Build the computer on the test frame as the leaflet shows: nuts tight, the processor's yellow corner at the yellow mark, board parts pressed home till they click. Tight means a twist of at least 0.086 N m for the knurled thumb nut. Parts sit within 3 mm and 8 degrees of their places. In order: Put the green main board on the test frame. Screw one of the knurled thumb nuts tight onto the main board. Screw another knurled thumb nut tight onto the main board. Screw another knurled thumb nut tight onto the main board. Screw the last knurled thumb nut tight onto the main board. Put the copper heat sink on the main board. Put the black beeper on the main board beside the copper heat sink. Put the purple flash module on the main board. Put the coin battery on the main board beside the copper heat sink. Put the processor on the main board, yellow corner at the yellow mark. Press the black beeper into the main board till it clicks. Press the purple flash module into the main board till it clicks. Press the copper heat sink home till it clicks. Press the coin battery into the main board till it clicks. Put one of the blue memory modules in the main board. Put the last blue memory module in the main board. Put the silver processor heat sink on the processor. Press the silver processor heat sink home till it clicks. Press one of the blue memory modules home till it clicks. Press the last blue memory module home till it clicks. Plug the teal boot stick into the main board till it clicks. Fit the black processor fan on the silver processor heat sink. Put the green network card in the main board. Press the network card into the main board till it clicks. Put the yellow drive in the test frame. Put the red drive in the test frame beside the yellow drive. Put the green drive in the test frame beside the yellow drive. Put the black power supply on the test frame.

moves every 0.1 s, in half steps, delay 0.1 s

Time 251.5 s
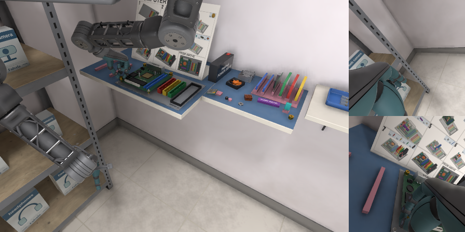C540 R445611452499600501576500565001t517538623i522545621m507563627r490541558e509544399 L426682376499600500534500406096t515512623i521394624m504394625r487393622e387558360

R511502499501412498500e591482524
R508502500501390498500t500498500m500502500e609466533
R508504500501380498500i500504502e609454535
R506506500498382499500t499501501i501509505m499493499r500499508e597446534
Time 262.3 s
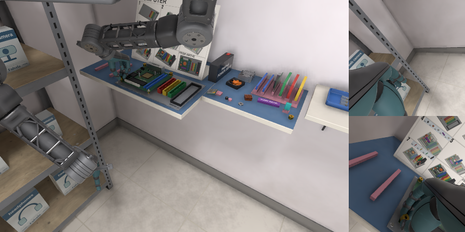C540 R446612451499600500563501577005t513538623i524558624m506558624r490540561e512544399 L427682376500600500534500406096t515512623i521394624m504394625r487393622e387558360

R505500495499540498500t507527487r500501497
Rt508529486i497487495m498483491
Ri497488496r500501498
hold
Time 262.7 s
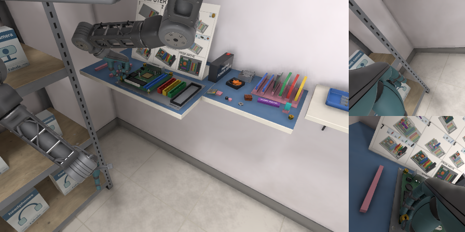C540 R445612451500600500580500560005t512538623i524558624m507559625r490541558e507544399 L427682376499600500534500406096t515512623i521394624m504394625r487393622e387558360

Rt507522491i497491497m499487494
R507500498500496500500t502507498i499496499m500496499
R506500500500488500500t499498500i499500499m501502500r500500501
R506498500500472500500t499496500i500502499m501504500
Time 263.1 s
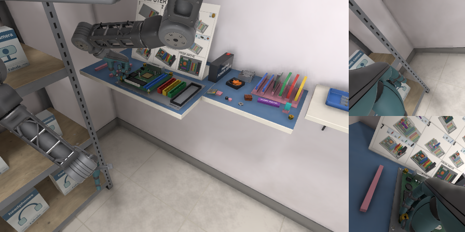C540 R446612451500600500579500562006t513538623i525559625m506558625r490542557e508544399 L427682376500600500534500406096t515512623i521394624m504394625r487393622e387558360

R504498499500456500500t499497499i499503499m501505499
R502496501500434500500m500503500e567484522
R499496504500418500500t500499500i500501500
R501500504500410500500
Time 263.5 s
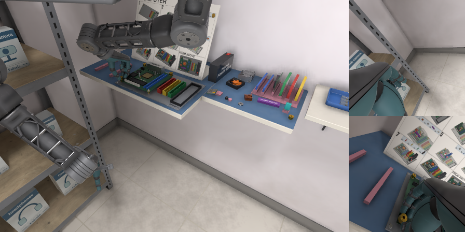C540 R446611451500600500551500586013t512534622i524562624m507563624r490542558e520541403 L427682376500600500534500406096t515512623i521394624m504394625r487393622e387558360

R500504500499410502500t503501502i499499501m499496501r500498508e580464525
R500504500499420502500
R499502502499438502500t503502501i499498501m500496501
R498502499500486500500t501500500i500496500m500498500
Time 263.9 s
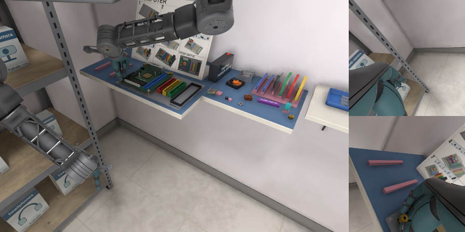C540 R446612452500600500494500600011t514534625i524561625m506558625r490540565e534535407 L427682376500600500534500406096t515512623i521394624m504394625r487393622e387558360

R498502499500534500500i500496500e473518491
R496502499499568502500t501513496i499496498m500496498r500501499
R499502498499584502500t503525490i498491496m499490495r500500497e429536477
R501502496500592500500t506535484i497487495m499485492
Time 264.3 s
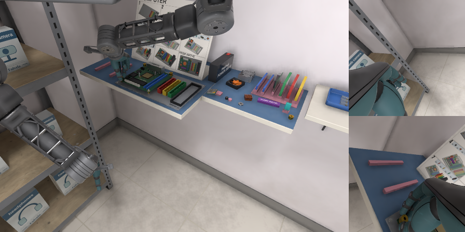C540 R446612452499600500520500598008t513535624i524559625m507557625r490540565e525540404 L427682376500600500534500406096t515512623i521394624m504394625r487393622e387558360

R501498498501592498500t505524490i498490496m499490495r500500498
R500498500501582498500t503506498i499496499m500498499r500500501e418516481
R498498499500562500500t504494502i500500499m500504501r500500502
R499496502500514500500t504491502i500502500m500508502r500500502
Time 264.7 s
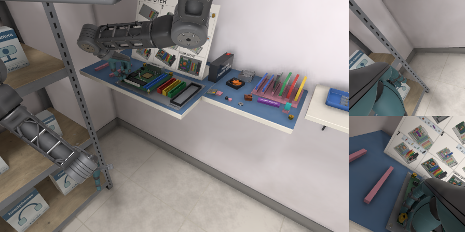C540 R446612451500600500572500569001t510540622i524561625m506553623r490540564e510544400 L427682376500600500534500406096t515512623i521394624m504394625r487393622e387558360

R499494504500466500500t504491502i500503500m500508502
R501494504501432498500e567484522
R501498502500416500500i499500500m500504500
R501500502500410500500t501499500r500500501
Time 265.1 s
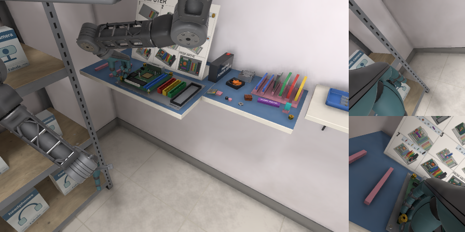C540 R446611451500600500551500586016t513531624i524563625m506561625r490540565e520542403 L427682376500600500534500406096t515512623i521394624m504394625r487393622e387558360

R500502500500410500500t501506500i500496500m500496500e580464525
R498504501499420502500t501506500m500496501
R499504502499440502500i500496500
R500502500499488502500t501505498i500498499m500499499
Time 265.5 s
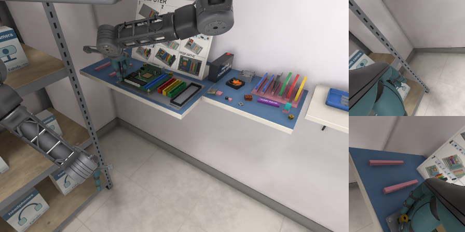C540 R446612452500600500493500600010t514534625i524560625m506558625r490540566e534535407 L427682376500600500534500406096t515512623i521394624m504394625r487393622e387558360

R500502500499536502500t502518493i499493497m500494496r500500498e473516491
R500502500500570500500t503528488i498487495m499488494r500500497
R502500501500586500500t503522491i498490496m499490495e427534479
R502500501500592500500t506522491m499489495r500500497
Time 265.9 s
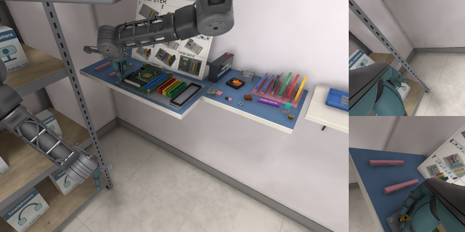C540 R446612451499600500521500598006t512538623i524558624m506558624r490540564e525540404 L427682376500600500534500406096t515512623i521394624m504394625r487393622e387558360

R502498501501590498500t508524489i497488495m500491495r500500497
R501498498501580498500t508521491i497489496m500494497
R501498498501564498500t510520492r500500497e437506489
R501498498500536500500t512522490i497487495m499492496
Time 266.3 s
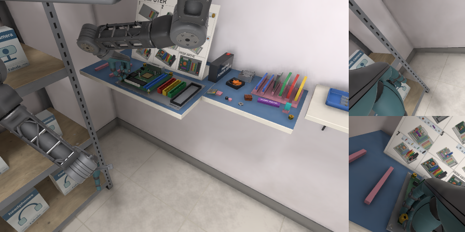C540 R446612451500600500573500568001t509541622i524559625m506554622r490540560e509544399 L427682376499600500534500406096t515512623i521394624m504394625r487393622e387558360

R498498501500514500500t509524489m499494497r500501497
Rt508525488i498485494m499493497
Rt509526487i497484494m499492496r500501498
R497498503500496500500t509525488r500501499
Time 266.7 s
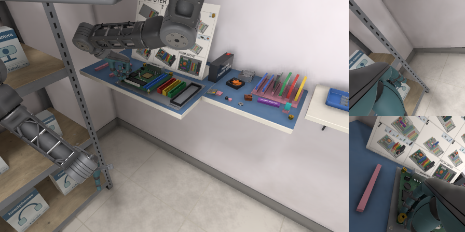C540 R447612451500600500580500559000t509543621i524559625m505553622r490541557e507544399 L427682376500600500534500406096t515512623i521394624m504394625r487393622e387558360

R497498503500494500500t508516493i497489496m500496498r500500501
R497498503500488500500t507500500i499497499m501505502r500499505
R497496503499472502500t506488502i500504500m501511503r500497507
R497494503499456502500t506487503i500504500r500498507
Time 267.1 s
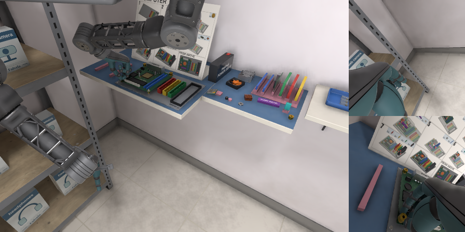C540 R447612451500600500577500564001t509541622i524560625m506554623r490541560e510544400 L427682376500600500534500406096t515512623i521394624m504394625r487393622e387558360

R497494503500434500500t507487502i500504500m501509502r500500505
R499498504500416500500t503493501i500502500m500503501e580476525
R502502501500408500500t500499500
R502504501499410502500t499506500i500496500m500495500
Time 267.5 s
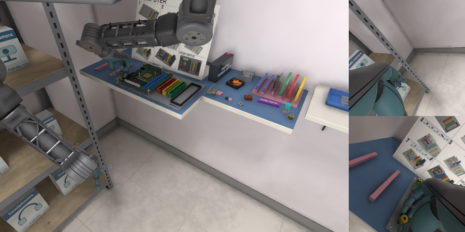C540 R446611452500600500536500593022t516528624i524565625m506564625r490540566e524540404 L427682376500600500534500406096t515512623i521394624m504394625r487393622e387558360

R498504499499422502500e567464522
R498504499499440502500i500496500m500496500
R500502500499486502500t500504500i500495500m500497500
R502502499500534500500t500506498i500498499m500498499
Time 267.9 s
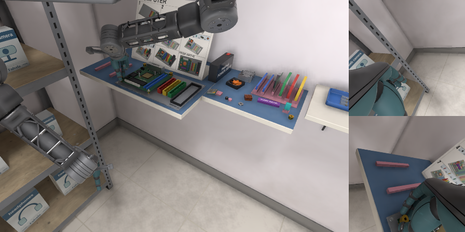C540 R446612452500600500487500599012t515533624i524560625m506559625r490540566e534535407 L427682376500600500534500406096t515512623i521394624m504394625r487393622e387558360

R499502498500570500500t501516494i499493497m500493497r500500498e445532481
R501502498500586500500t503522491i498491496m499490495r500500497
R504500499500592500500t505522491i498490496m499487494
R507500498499590498500t505517494i499494498m498489495e415524476
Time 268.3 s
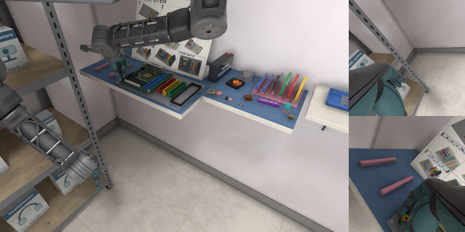C540 R445612452499600500536500593007t513537623i523556624m508561626r490540564e520542402 L427682376500600500534500406096t515512623i521394624m504394625r487393622e387558360

R509502496499582498500t500504499i500501500m499495498r500500501
R507502496499562498500t498497501i500504501m500500499r500500502
R505500497501514498500t499495500i500504500m501504500
R505498497501466498500
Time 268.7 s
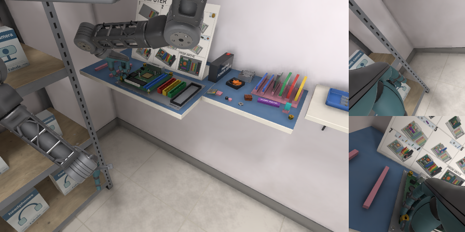C540 R445612452499600500576501565010t513535624i524559624m507561625r490540565e509544399 L427682376499600500534500406096t515512623i521394624m504394625r487393622e387558360

R506496500500432500500e572486523
R501498502500414500500t500499500
R499500504500408500500
R498502499499410502500t502502501i500499501m499495500r500500501e580464525
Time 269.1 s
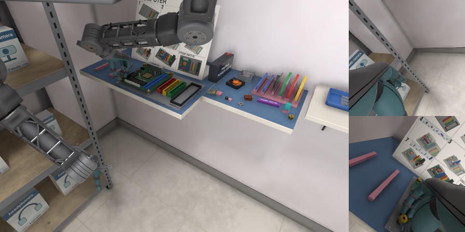C540 R446612452500600500536500593015t513532623i524561624m507563625r490540565e524540403 L427682376500600500534500406096t515512623i521394624m504394625r487393622e387558360

R500504500499420502500
R499504502499440502500t502503501i500498501m499495500
R498502499499486502500t501503500i500496500
R498500499500534500500t501506498i499498499m500498499
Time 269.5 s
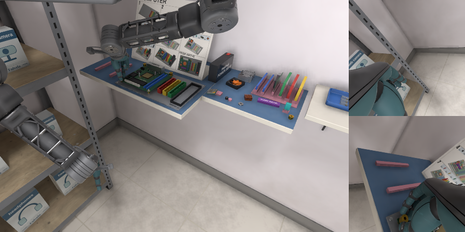C540 R446612452500600500488500599010t514534624i524560625m506558625r490540566e534535406 L427682376500600500534500406096t515512623i521394624m504394625r487393622e387558360

R498500499500570500500t502515495i498494498m500493497r500500497e445530481
R500500500500586500500t503522491i498491496m499489494
R504500499500592500500t505524490i498490496m499486493r500500497
R507502498499590498500t508527488i498491496m498483491r500500497e417524478
